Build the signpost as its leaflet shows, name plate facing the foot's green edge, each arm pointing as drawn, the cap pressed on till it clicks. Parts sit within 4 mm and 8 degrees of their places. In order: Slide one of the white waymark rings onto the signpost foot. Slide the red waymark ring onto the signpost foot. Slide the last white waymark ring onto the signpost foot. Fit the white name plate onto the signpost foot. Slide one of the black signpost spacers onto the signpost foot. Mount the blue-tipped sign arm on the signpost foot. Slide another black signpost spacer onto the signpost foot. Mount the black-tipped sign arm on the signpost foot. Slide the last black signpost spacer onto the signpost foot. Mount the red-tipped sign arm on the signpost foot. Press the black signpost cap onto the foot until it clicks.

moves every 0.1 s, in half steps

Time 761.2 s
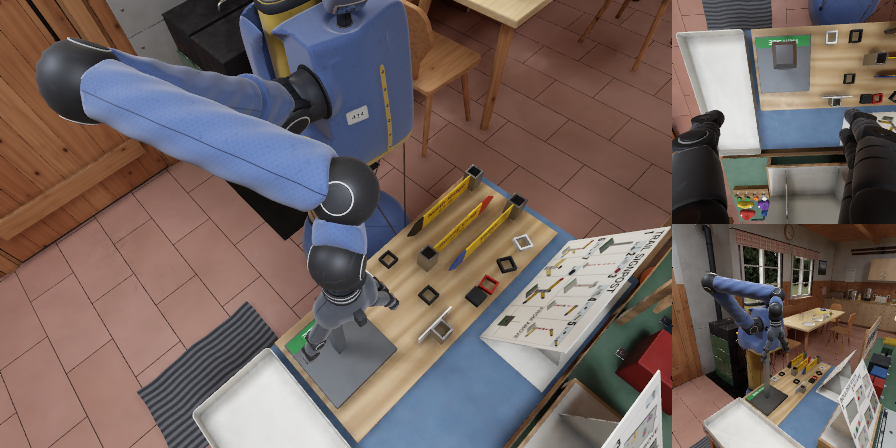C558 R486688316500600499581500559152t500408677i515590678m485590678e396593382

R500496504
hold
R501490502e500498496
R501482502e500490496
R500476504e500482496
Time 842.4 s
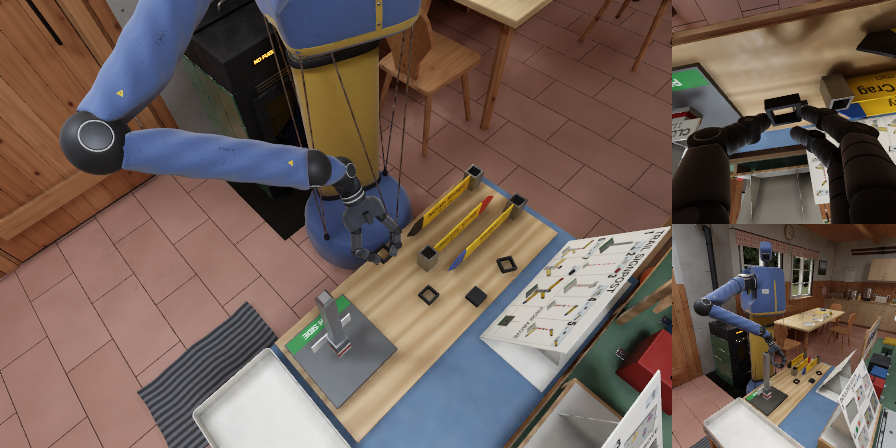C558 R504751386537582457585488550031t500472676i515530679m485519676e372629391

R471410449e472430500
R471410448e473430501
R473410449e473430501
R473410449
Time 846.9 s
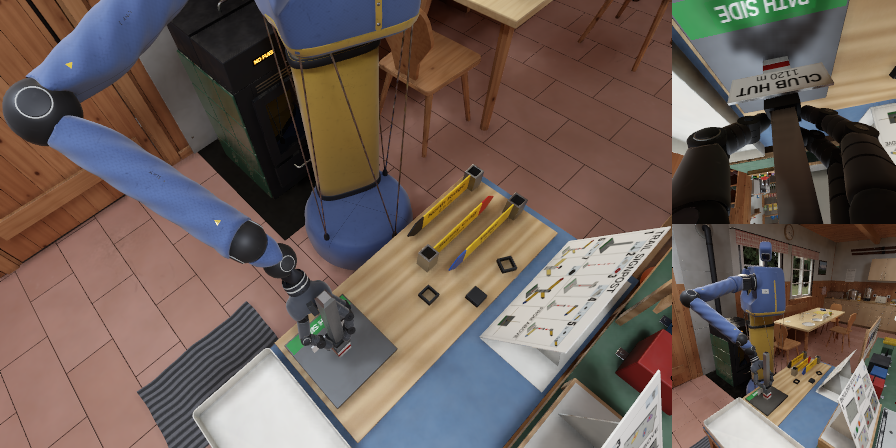C558 R472755331539582459585484550032t500471676i515530679m485520677e352619400

Rt500498500i500502500m500502500
Rt500497500i500503500m500504500
Rt500496500i500504500m500504500
Rt500490500i500510500m500518501
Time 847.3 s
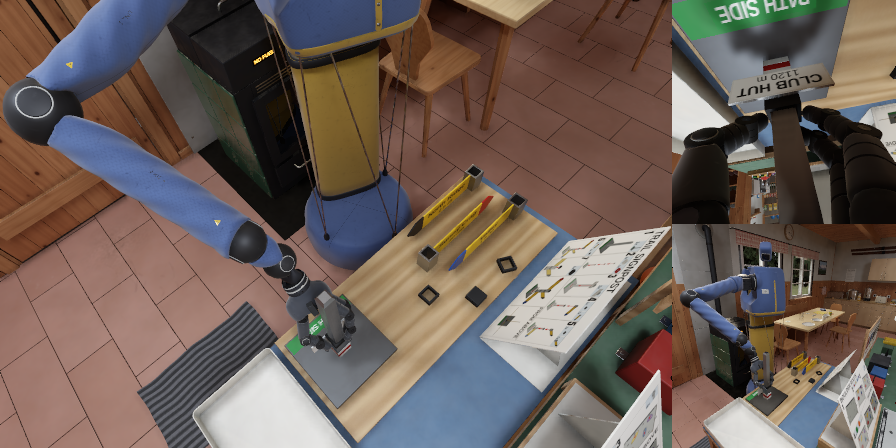C558 R472755331539582459585484550040t500467677i515534679m485524677e352619400

Rt500492500i500506500
Rm500513501
Ri500500499m500505500
hold
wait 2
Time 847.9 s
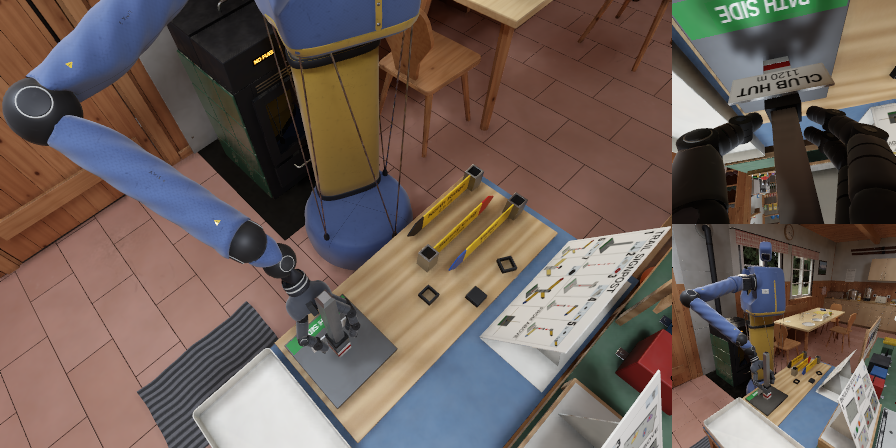C558 R472755331539582459585484550057t500460677i515539678m485539678e352619400

R477488524t500498500i500502500m500501500
R460476550m500502500
R464474566500494500500t500498500
R486478572503488501500t500501500i500500501m500500501e480486514
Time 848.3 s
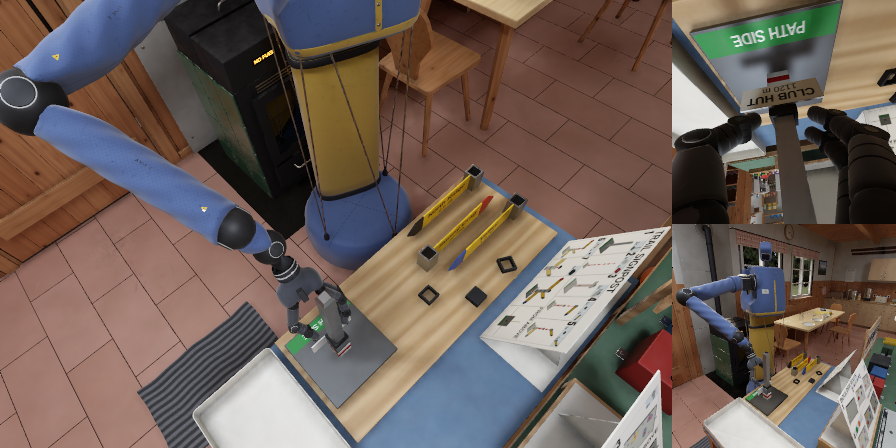C558 R466751340540582460584484552060t500458676i515540678m485540678e344617406

R528490569504478503500t500501500i500499500m500499500e512492489
R567498566505470504500t500500501i500499500m500499500e548502464
R585502565506466506500t500503499i500497499m500497499e568504450
R586502562505466509500t500503500i500497500m500497500e577502445
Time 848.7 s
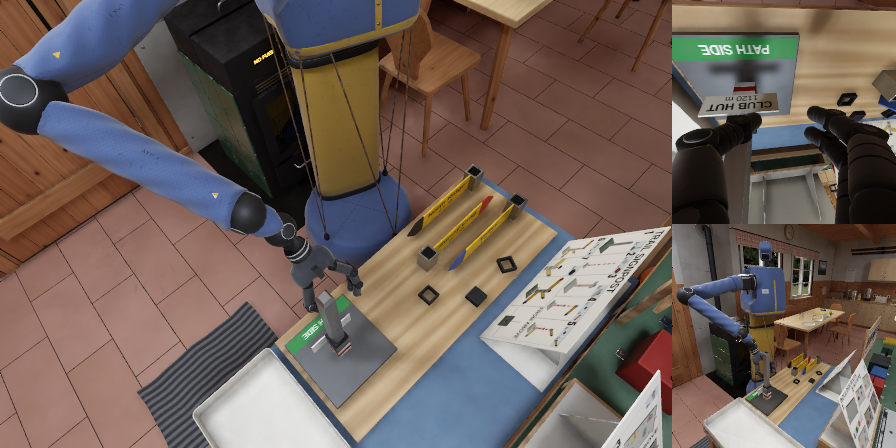C558 R478749355544585471573485567058t500459677i515539678m485539678e349615402

R582504564505466509500t500503499i500498500e580502446
R583502566504466507500t500502500i500498500m500497500e585504447
R583502561504466507500t500502500m500498500e590500447
R586502559504466507500t500505499i500496499m500496499e599500447
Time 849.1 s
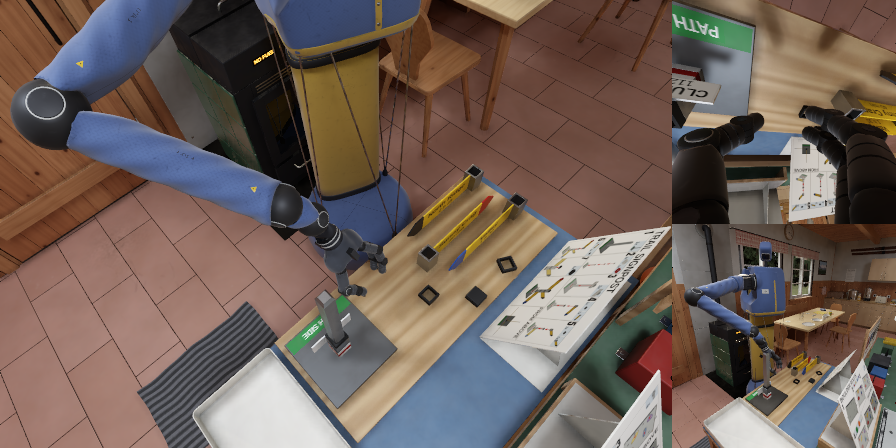C558 R494751367545588483557487581052t500462676i515537678m485536678e364615392

R589504556502466508500t500500501i500499500m500499500e610500447
R589506556502464508500t500503500i500497500m500497500
R587506552502466508500i500498501
R578506545500470509500i500499500m500499500e615504463
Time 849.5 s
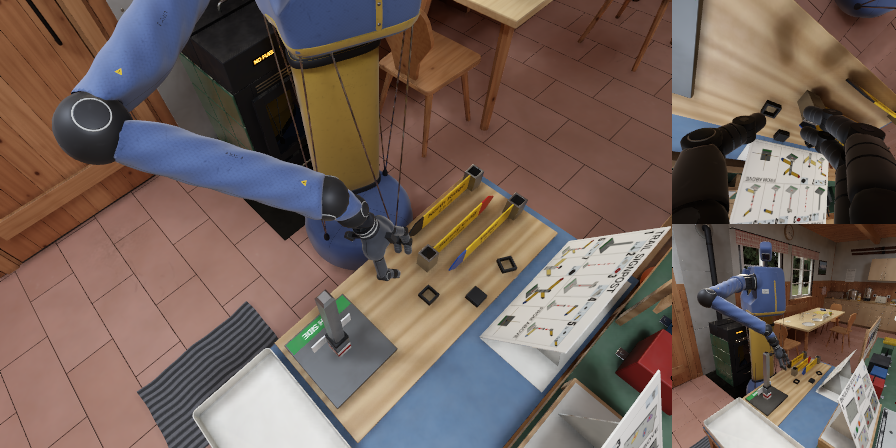C558 R517752381542591498531488594046t500465676i515534678m485533678e387615382

R560504533501476506500t500505499i500496499m500496499e594498472
R542502522500482504500t500500501i500499500m500500501
R543504524500482504500t500502500i500498500m500498500
R560506533500476504500t500501501i500498501m500498501
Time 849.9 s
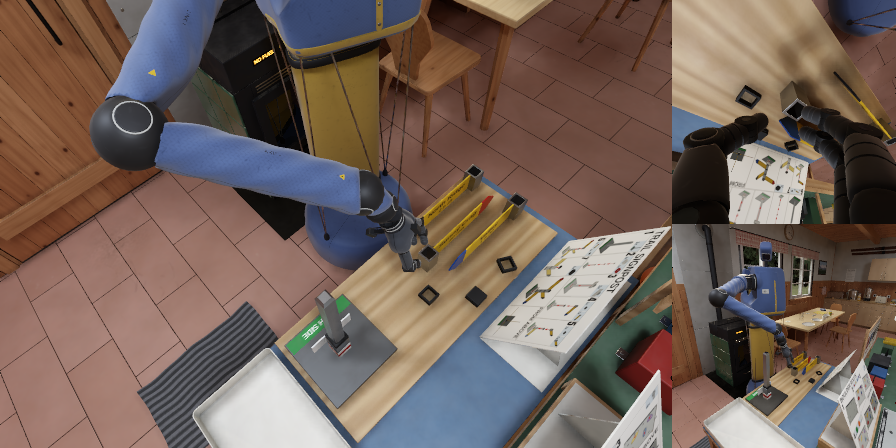C558 R527753386538593503517489598042t500468676i515532677m485532678e403614377

R577506539499470507500t500502500i500499500m500498500e623498481
R589504544498468508500t500505499i500497500m500496499e641494485
R592502549496466509500t500501500i500499500m500499500e647498493
R590502553496464509500t500503499i500497499m500497499e645500501
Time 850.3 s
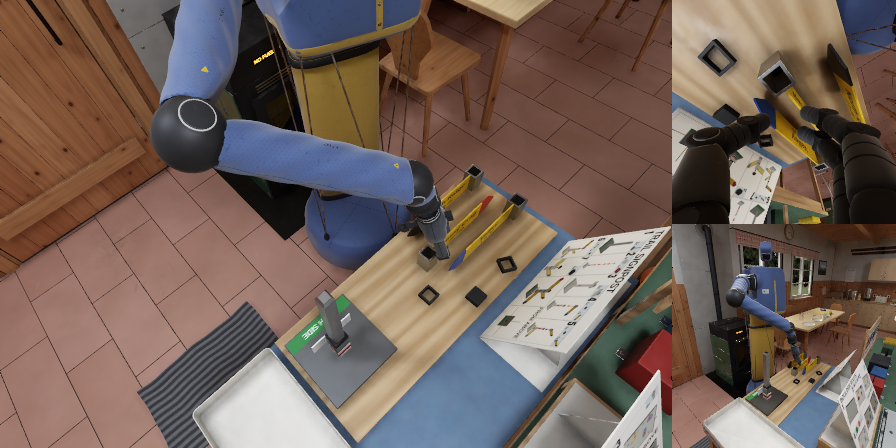C558 R548755397530595511491491599036t500471676i515530678m485529678e431613374

R590500553495464507500t500502500i500497500m500498500e645498508
R590498550495464507500t500501500i500499500m500499500e647494516
R590498550495464507500t500504500i500498500m500497500e645498524
R591498555495466507500t500503501i500496501m500496501e642496532
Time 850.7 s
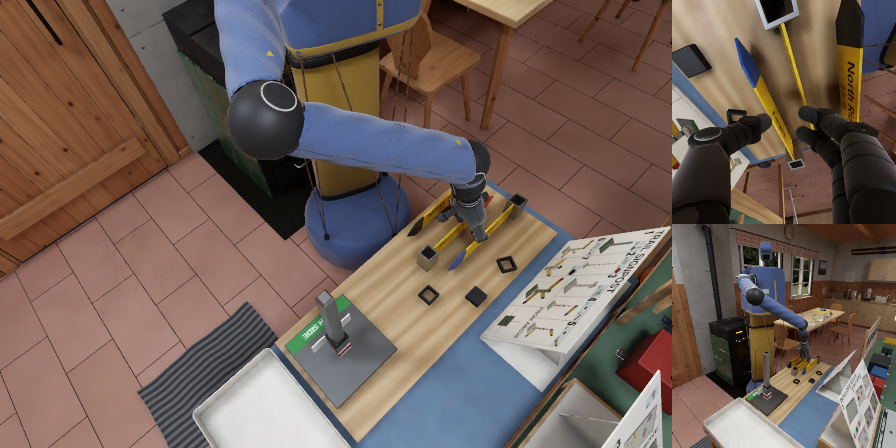C558 R569755408520597515465493593032t500473676i515528678m485527678e461611377

R591498556494466506500e644494540
R588498554494464506500t500503500i500496500m500496500
R585504553494466506500i500499499m500498499
R578512548493470504500t500505499i500496499m500496499
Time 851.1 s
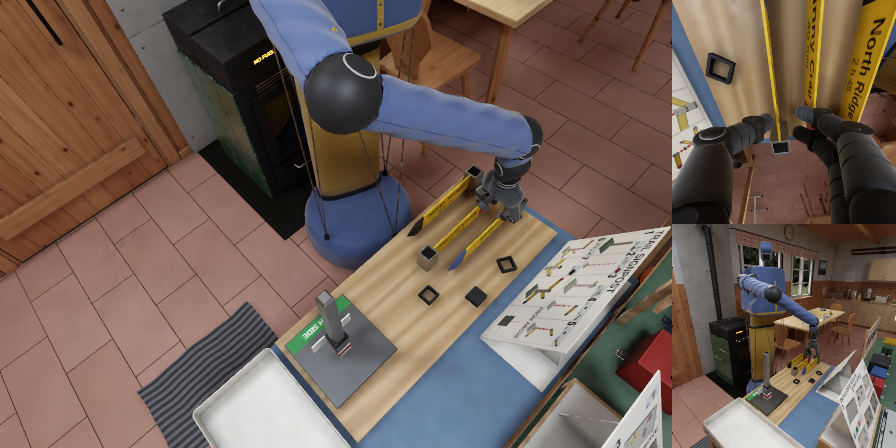C558 R587755418512598516444494582025t500476677i515524678m485523678e490609387

R553528532495480503500t500501500i500499500m500499500
R524536518497490502500t500504498i500496499m500497499
R506524506497496499500t500498501i500499501m500500501
Rt500498501
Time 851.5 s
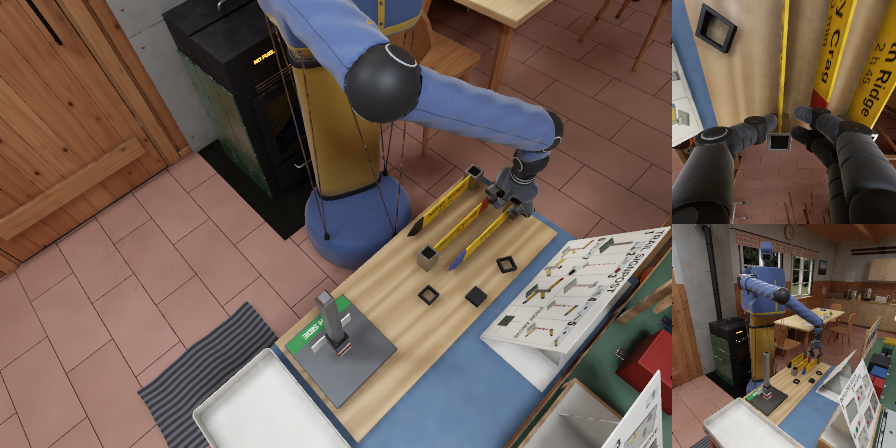C558 R597761425507599515433494574019t500480675i515521677m485521677e502613393

R496498500m500501501
hold
hold
R499500503
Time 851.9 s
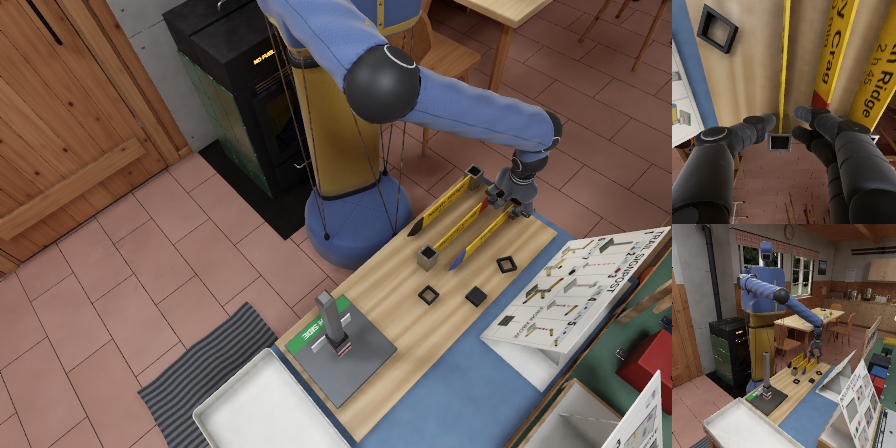C558 R597762424508599514433495574022t500477677i515521678m485521678e502613393

R501508502t500501500m500499500
R505520502e506546510
R505528504i500499500e504560511
R499532503
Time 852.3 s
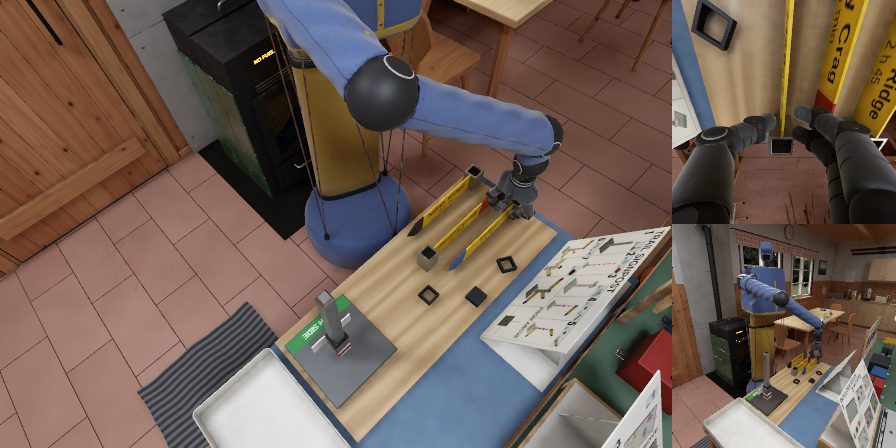C558 R599766425508599514433495574020t500478677i515521678m485521678e501619394

R498530501t500501500m500499500
R499528503i500499500
R498520501
hold
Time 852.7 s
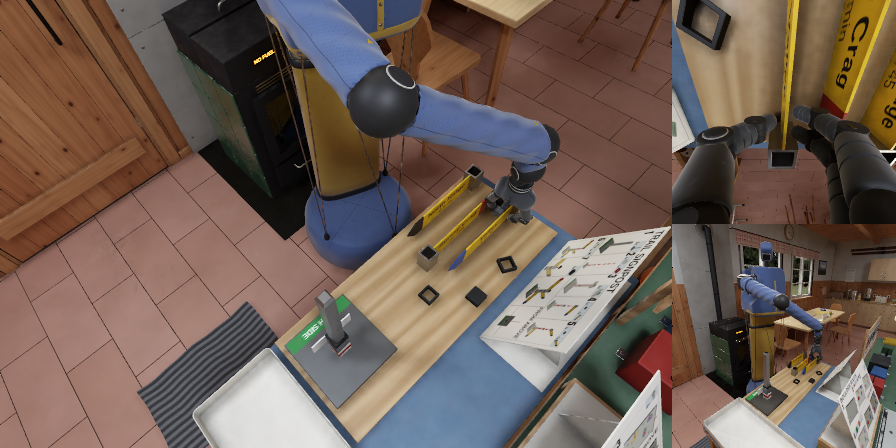C558 R599772425508599514433495574019t500479677i515520678m485520678e502624395

hold
Rt500504500i500495500m500495500
Rt500505500i500494500
Rt500505500i500494500m500494500
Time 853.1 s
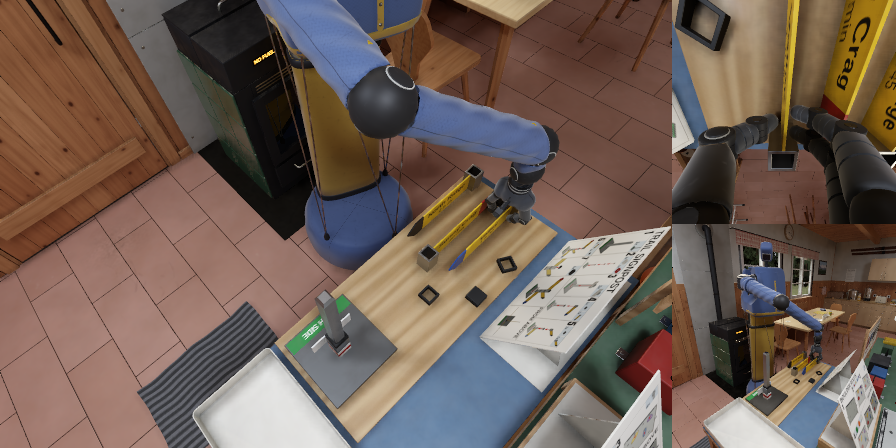C558 R599772425508599514433495574012t500482677i515517679m485517678e502624395

Rt500505500i500494500m500494500
Rt500505500i500494500m500494500
Rt500505500i500494500m500494500
Rt500505500i500499499m500499499
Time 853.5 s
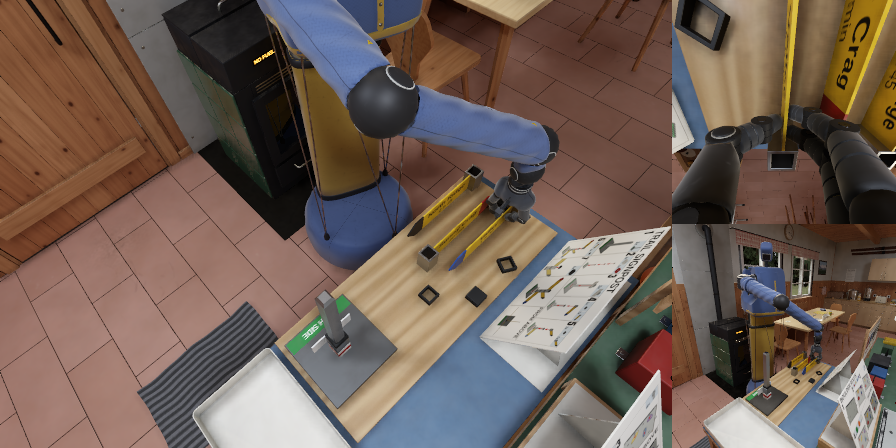C558 R599772425508599514433495574002t500487677i515511679m485511679e502624395

Rt500505498i500495498m500495498
Rt500515493i500486494m500487494
Rt500524486i500478489m500478489
Rt500526484i500476488m500477488
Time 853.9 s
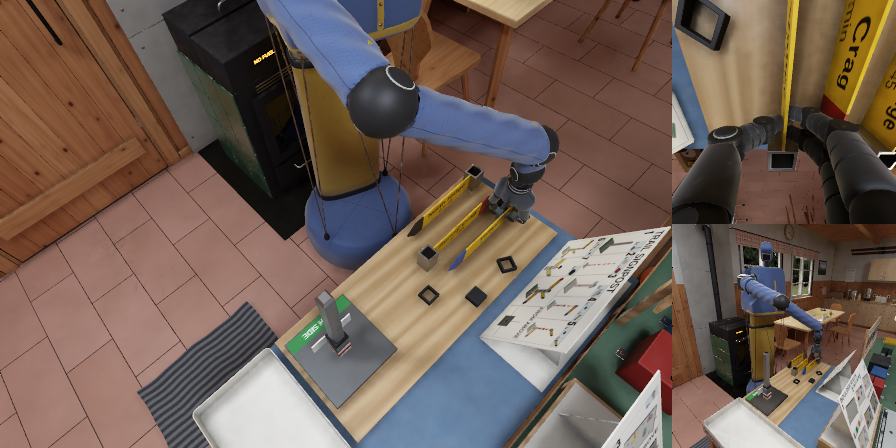C558 R599772425508599514433495574000t500490676i515510678m485510678e502624395

Rt500526485m500477489
hold
R497496502
R496494500
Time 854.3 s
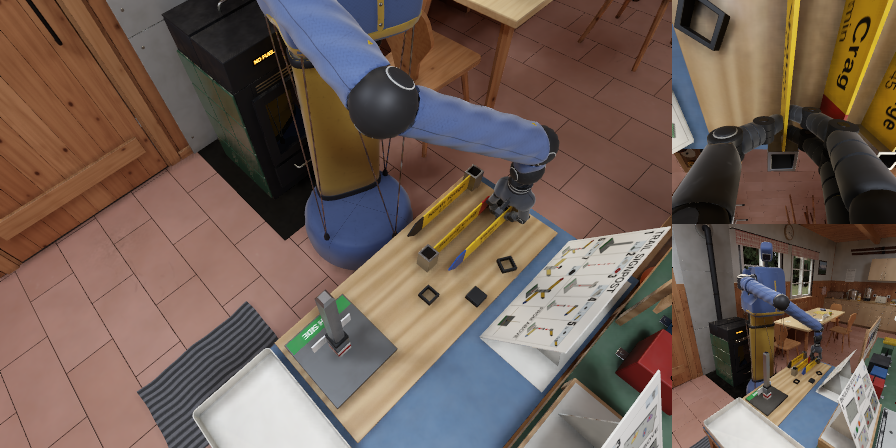C558 R599772425508599514433495574000t500490676i515510678m485510678e502624395

hold
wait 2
Rt500514493i500488495m500488495
R497498504t500499500i500499500m500499500
Rt500499500i500501500m500501500
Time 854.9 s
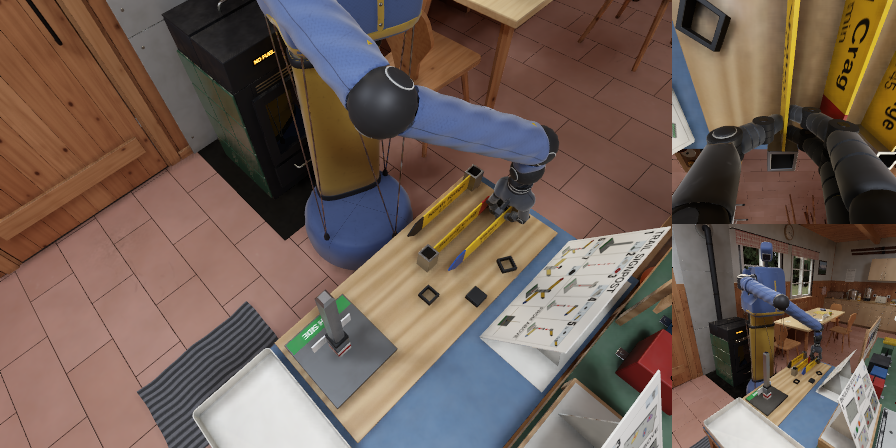C558 R598772425508599514433495574000t500489676i515510678m485510678e502624395

Rt500498500i500502500m500502500
hold
hold
Rt500498499i500503500m500503500
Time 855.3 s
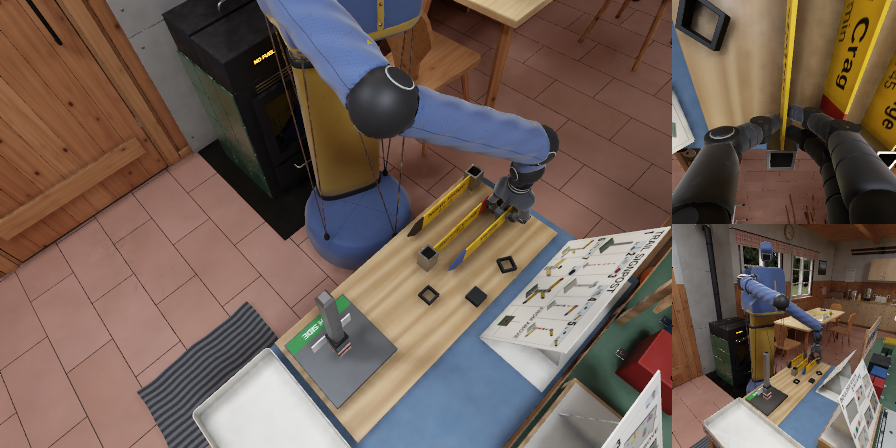C558 R598772425508599514433495574004t500486677i515512678m485512678e502624395

hold
Ri500503500
Rm500502500
Rt500497501i500504500m500504500
hold
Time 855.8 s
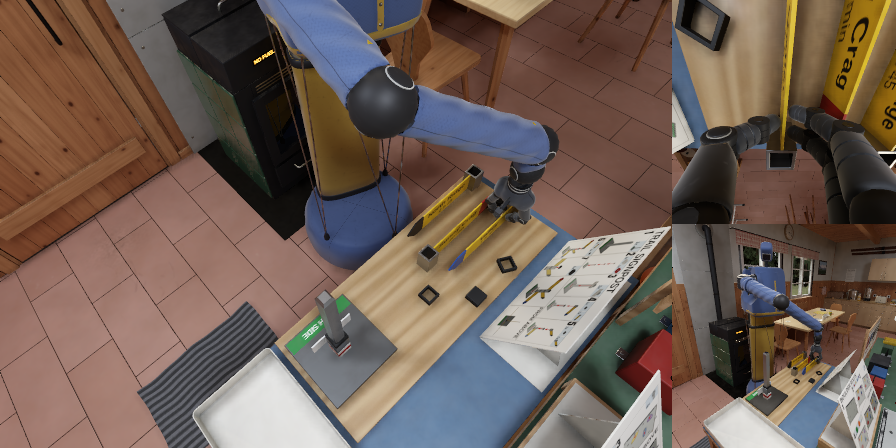C558 R598772425508599514433495574009t500484676i515515678m485515678e502624395

Rt500497501
hold
R497498504t500497500i500502500m500502500
hold
hold
